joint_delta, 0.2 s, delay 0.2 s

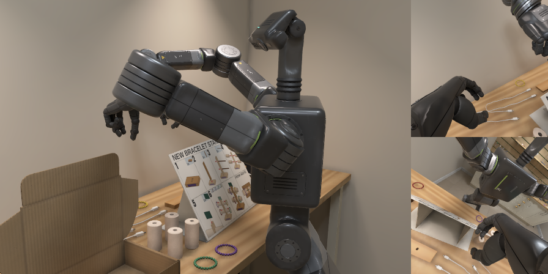R joints 129 37 -122 85 -32 104 68, 389 -223 347, 6 -10 -99, -90 43 -10, 31, tips 15 24 124, 23 70 125, 6 70 125, -10 41 66, -21 39 60. L joints 126 40 -105 116 -94 50 -116, 437 32 360, 3 -26 -96, -91 40 -14, 31, tips 15 -24 124, 23 -70 125, 6 -70 125, -10 -40 66, -21 -39 59. Torso joints 368. Base. Camera -25 1103 604, 21 -95 -22, -98 -22 1

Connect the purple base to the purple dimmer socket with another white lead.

R467514492519473459489501t500499500m500500500r500500499l501500499 L500499500499500500499501t500500500i501500500m500500500r500500499l500500500 B500500500
